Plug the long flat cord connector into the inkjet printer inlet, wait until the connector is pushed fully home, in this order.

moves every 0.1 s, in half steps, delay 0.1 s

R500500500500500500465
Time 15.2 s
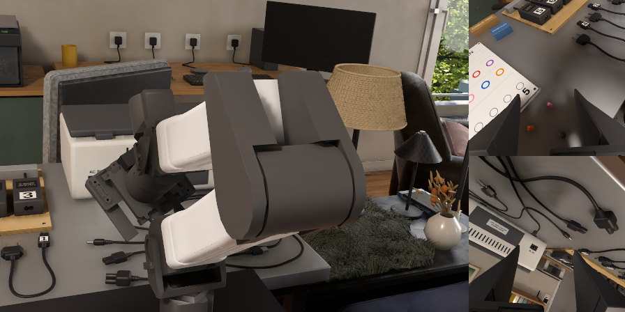C520 R476594442467561572429534439075 L318596383527559576594503465075

R496500501496492495500
R490502503489482487500
R485502507480466475500
R481498512470450465500
R478496517465434463500
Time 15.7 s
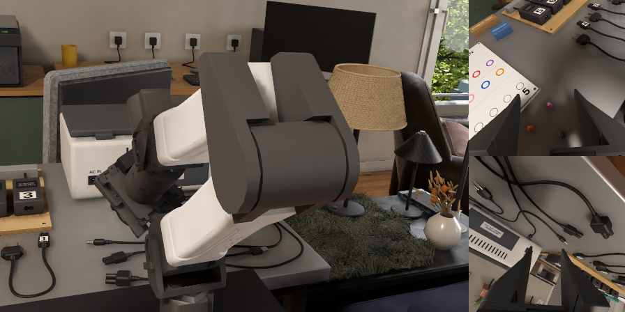C520 R476597441468568566435534432040 L318596383527559576594503465075

R478498517464422465500
R480510508459414471500
R479514500455406478500
R477516495455402491500
R477518493455400504500
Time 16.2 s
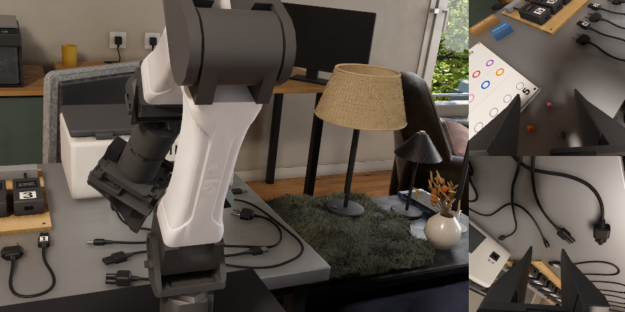C520 R473597447462587531477523406040 L318596383527559576594503465075

R474518489456400520500
R472518486456402535500
R470516484462412545500
R468512485469424554500
R469506482479440553500
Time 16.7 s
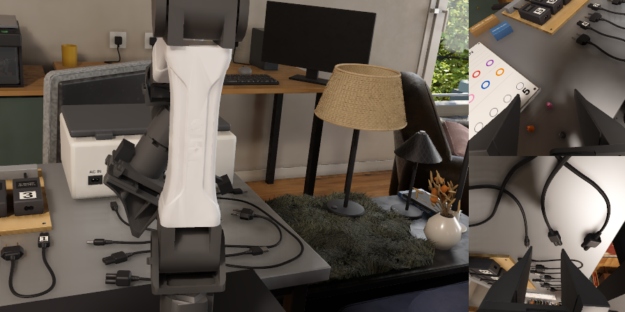C520 R471602449448585487522499402040 L318596383527559576594503465075

R472500484486456548500
R476494489493470538500
R482490495496482528500
R485490500
hold
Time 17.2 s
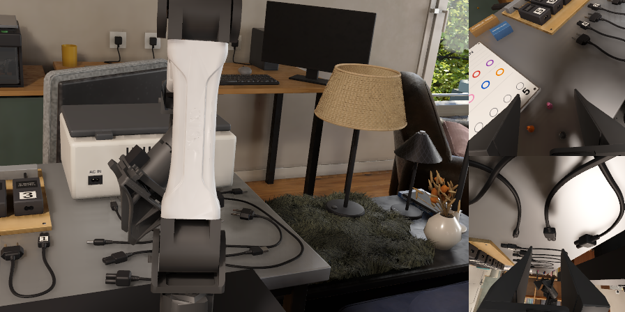C520 R468604446438573471540498408040 L318596383527559576594503465075

hold
R490502507502498506500
R485516513501494504500
R479528513501490504500
R472542511499486504500
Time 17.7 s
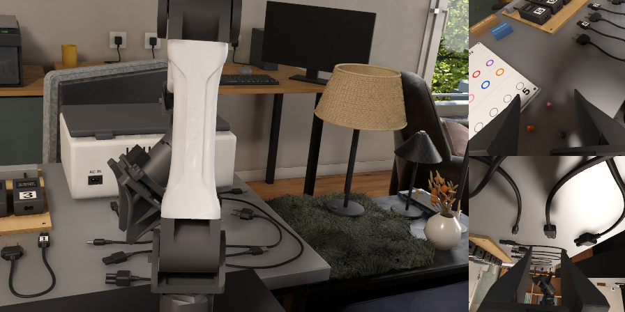C520 R467604445437571470542498409040 L318596383527559576594503465075

R473546502497488505500
R478546490495492504500
R485540486495496504500
R490532488
R491526486
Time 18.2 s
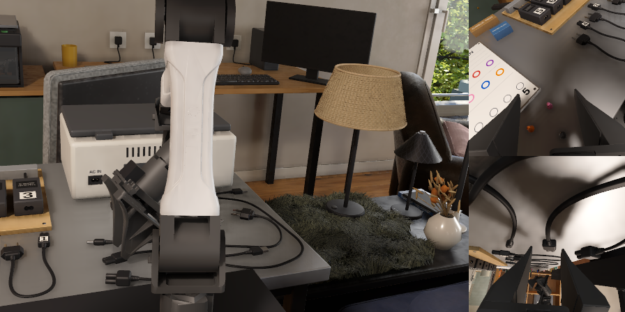C520 R465611445439570464546495411040 L318596383527559576594503465075

hold
hold
hold
hold
R491510490497500503460
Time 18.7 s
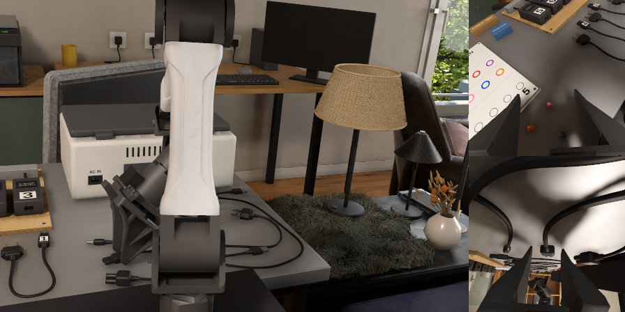C520 R465612444439570464546495411040 L318596383527559576594503465075

hold
hold
R491508490
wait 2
R490480503501502504500
R490456516505508503500
R487448519505520503500
R483446520505532503500
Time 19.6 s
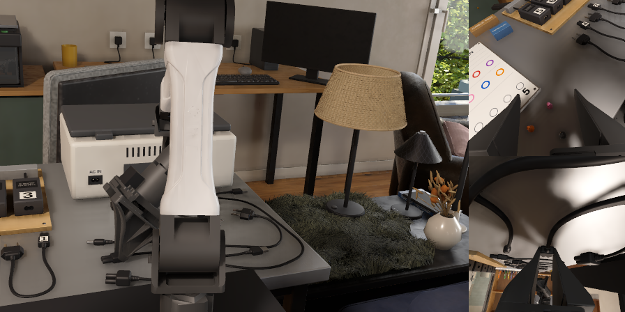C520 R465612444439570464546495411018 L318596383527559576594503465075

R478450524506544505500
R476462524502550506500
R476472524497556505500
R475476535497558505500
R475476546501558502500
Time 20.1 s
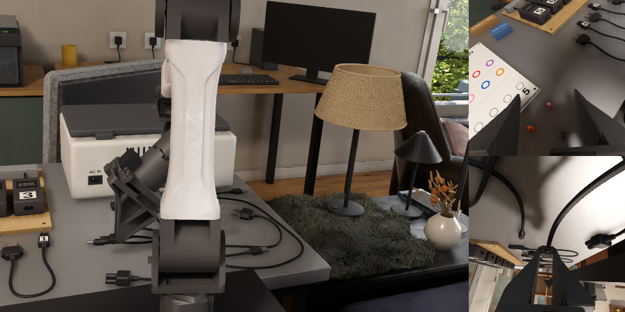C520 R464605447434572479528498404018 L318596383527559576594503465075

R472478553503558501500
R470480558504558501500
R469482562504558501500
R471484568504560501500
R470484577504560501500
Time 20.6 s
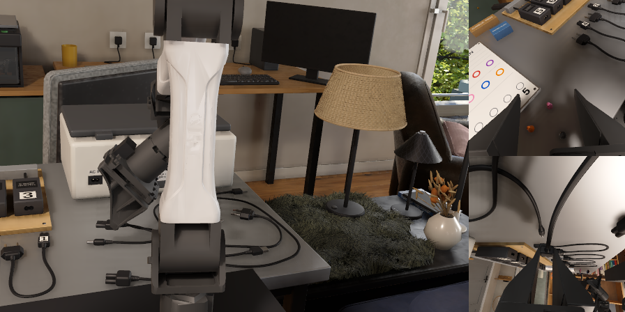C520 R460603455430572501496498400018 L318596383527559576594503465075

R467492588504562499500
R463500595502562499500
R462506594502558499500
R465510589500554500500
R471506582502546499500
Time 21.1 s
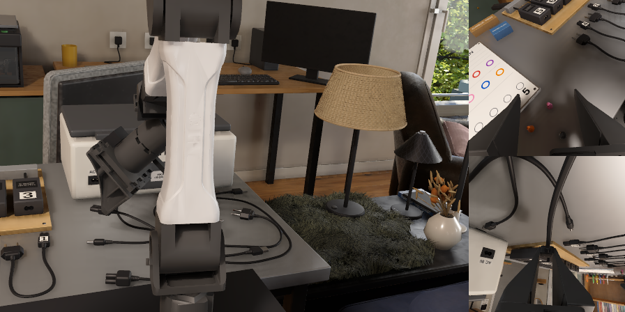C520 R455602465433572520470498405018 L318596383527559576594503465075

R477496574504538501500
R483490560506528500500
R487492544
hold
hold
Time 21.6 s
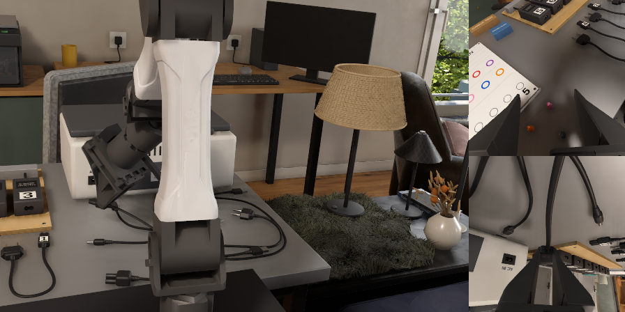C520 R452603474439572532452498412018 L318596383527559576594503465075

hold
R495510510499510498500
R495522504497518497500
R492526509497528497500
R491524518497538497500
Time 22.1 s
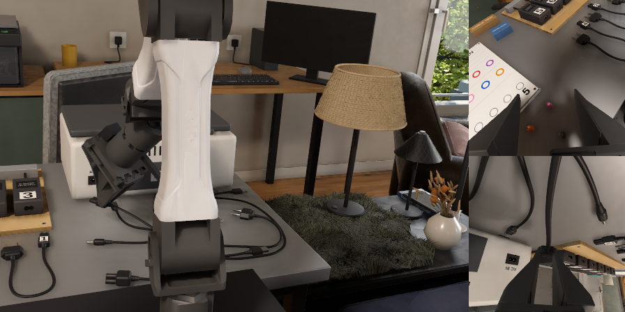C520 R451603475440573534449498414018 L318596383527559576594503465075

R487516531499546498500
R485504545502550499500
R483500552504554501500
R483498553504556501500
R482496556504556501500
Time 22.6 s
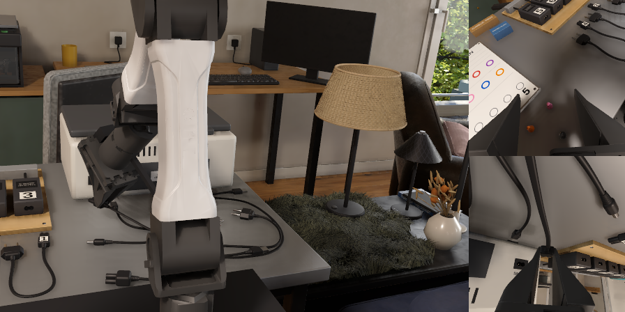C520 R449605478449574544433498426018 L318596383527559576594503465075

R484494557505558503500
R487498552504558499500
R491502545501558497500
R493504538499552498500
R494504535499546498500
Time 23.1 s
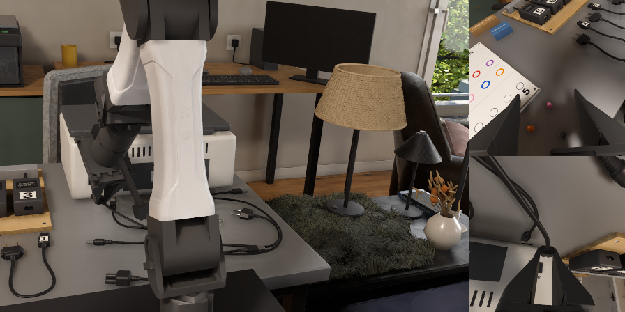C520 R448606484464575556415499447018 L318596383527559576594503465075

R495504531500536500500
R494504529
R493506523497518499500
R491506519
R492502515499508498500
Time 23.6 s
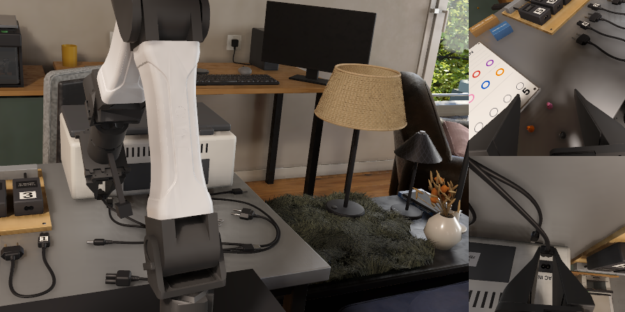C520 R447606489475574562407499464018 L318596383527559576594503465075

R494500508500504500500
R495500504
hold
hold
hold
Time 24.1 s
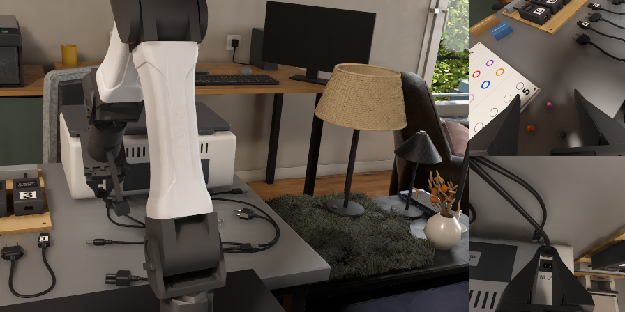C520 R447606490476574563406499466018 L318596383527559576594503465075

hold
R493496504
R485478505502498506500
R475456508503496510500
R471446513505494511500
R467436521511494513500
R464428532517496515500
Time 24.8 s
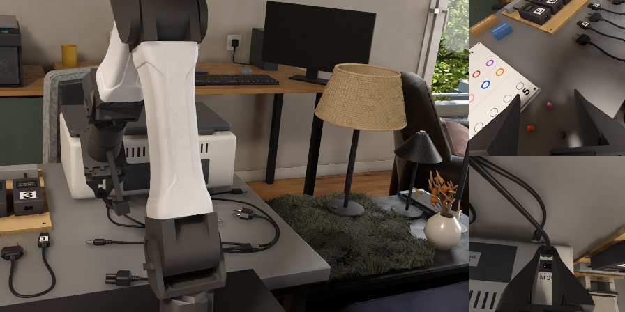C520 R446605490475575562406498465018 L318596383527559576594503465075

R464426539520496517500
R467432535519498515500
R469438535519498515500
hold
hold
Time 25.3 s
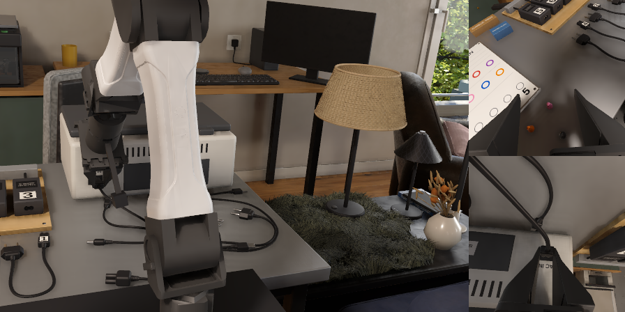C520 R445601492473572564407497464018 L318596383527559576594503465075

R474448529
R473462536518502509500
R472476544517506507500
R467472554521506508500
R462462564526508511500
R458446574532508515500
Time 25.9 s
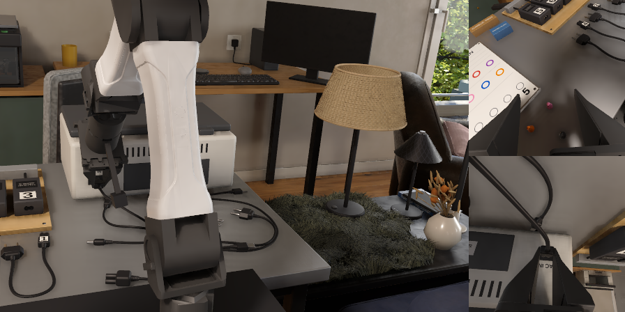C520 R444602492474572564406497465018 L318596383527559576594503465075

R455430583538506520500
R450408602547506523500
R443384620557504528500
R437352639569504533500
R431318654580504540500
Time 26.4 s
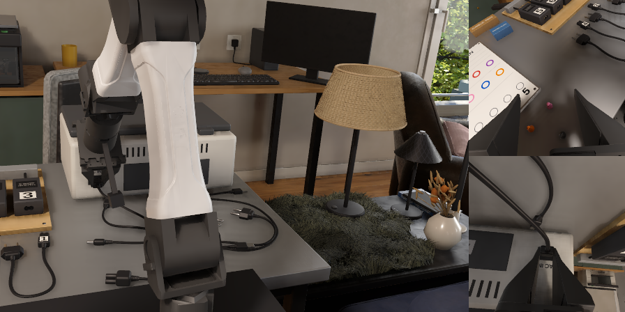C520 R444602494475571566406498466018 L318596383527559576594503465075

R425282670594506546500
R420248685607506553500
R414210695619506559500
R411178704629506564500
R411170704632506566500
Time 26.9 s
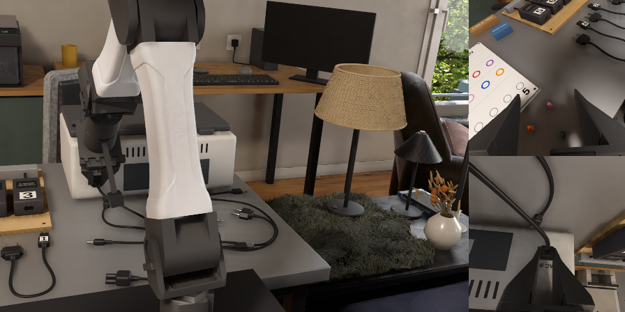C520 R443601496475570567406498467018 L318596383527559576594503465075

R412176700629506564500
R417210683616506556500
R422248667602504550500
R427288649587504542500
R433322634575504537500
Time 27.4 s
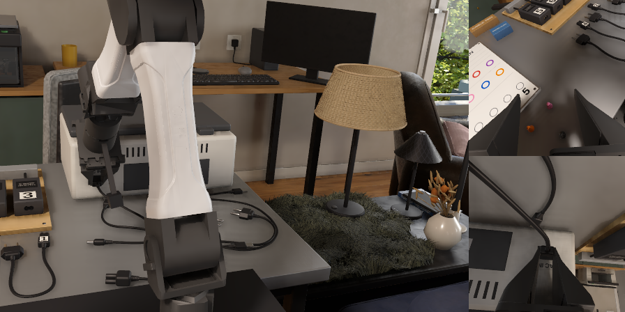C520 R443601497475569568406498467018 L318596383527559576594503465075

R434330632572504536500
R437330633572504536500
hold
hold
R445350618565502532500
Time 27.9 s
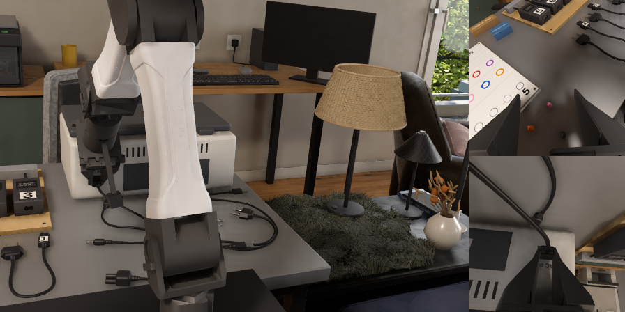C520 R443602496475569567406498467018 L318596383527559576594503465075

R456374600556502526500
R466404578542502520500
R475436554529500514500
R486466529515500508500
R497494503503500501500
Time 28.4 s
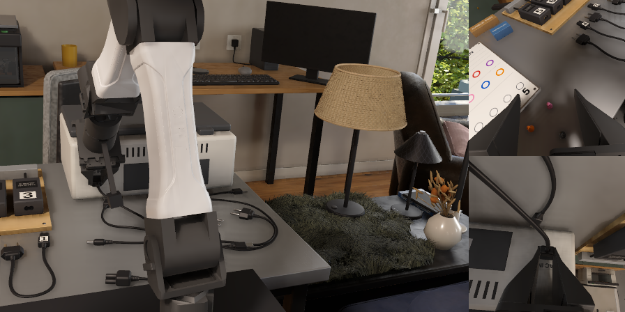C520 R443602496475570567406498467018 L318596383527559576594503465075

R509520474488498495500
R520540450477498488500
R522544445475498487500
hold
hold
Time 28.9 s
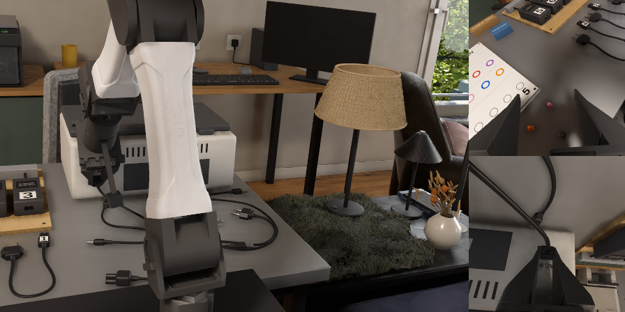C520 R443602495475570566406498466018 L318596383527559576594503465075

R512520477488500495500
R501500502500500500527
R498494507503500501500
hold
hold
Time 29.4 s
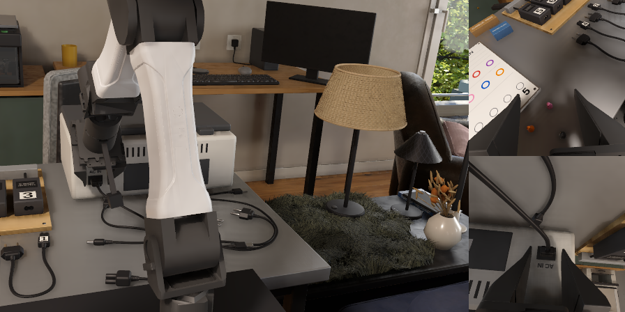C520 R444602495475571566406498467045 L318596383527559576594503465075

R497494505502500499508
R501492491500500500500
R509488476497500499507
R517474455495500497500
R526458429491500497508
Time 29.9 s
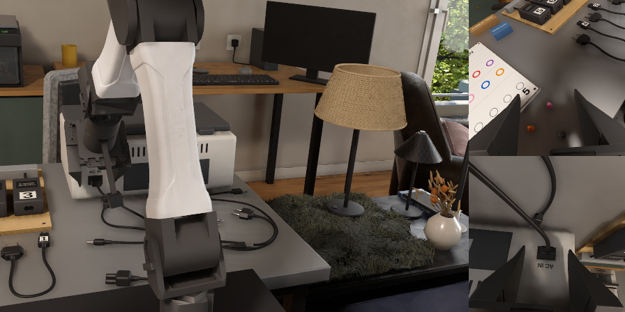C520 R444602494475571566406498466060 L318596383527559576594503465075

R534434408491500497500
R537416398491500497507
R535414397491500497500
R533426399488500495500
R529452411486500494500
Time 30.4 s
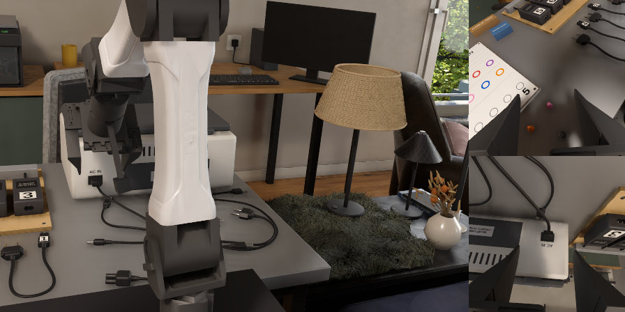C520 R449589483475571566406498466075 L318596383527559576594503465075

R527476425
R523498438
hold
R512512465
hold
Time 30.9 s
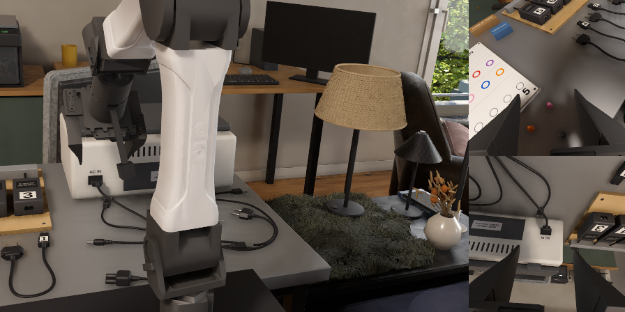C520 R452583474476575562406498466075 L318596383527559576594503465075

hold
hold
hold
hold
hold
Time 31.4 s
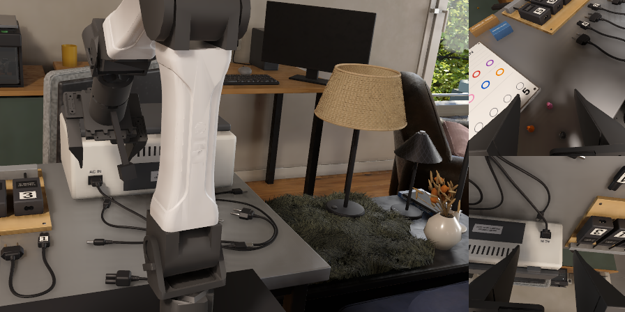C520 R452584474476575561406498466075 L318596383527559576594503465075

hold
hold
hold
hold
hold
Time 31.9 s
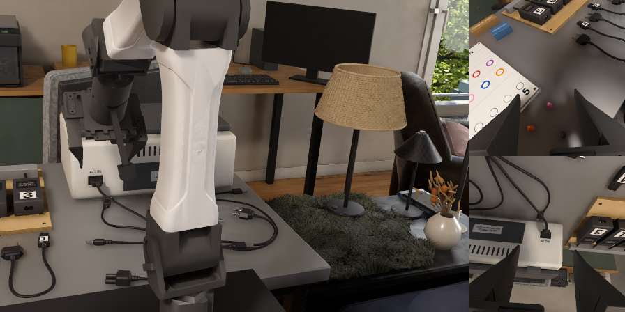C520 R452584474476575561406498466075 L318596383527559576594503465075

done
